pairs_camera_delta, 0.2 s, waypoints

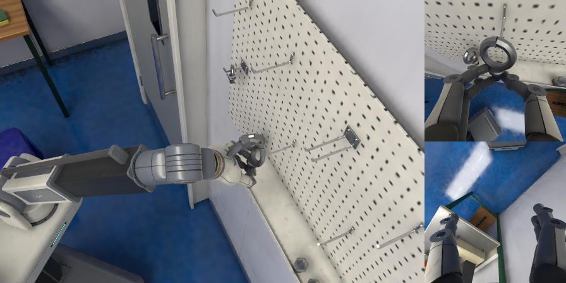R -84 574 861, 0 53 85, 36 -79 50, 126, tips 0 -75 146, 12 74 147, -12 74 147. L 79 54 930, 53 6 85, 50 78 -37, 11, tips 0 16 145, 12 -18 147, -12 -8 144. Camera 2254, 0 -53 -85

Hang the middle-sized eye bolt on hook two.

R: position x=+0 y=+0 z=+0 rotation rx=+0.0 ry=+0.1 rz=+0.0 | L: position x=+10 y=-2 z=+7 rotation rx=+0.2 ry=+0.2 rz=-0.2 grip=-11 thumb thumb_x=+0 thumb_y=-13 thumb_z=-5 index index_x=+0 index_y=+17 index_z=-7 middle middle_x=+0 middle_y=+5 middle_z=-2
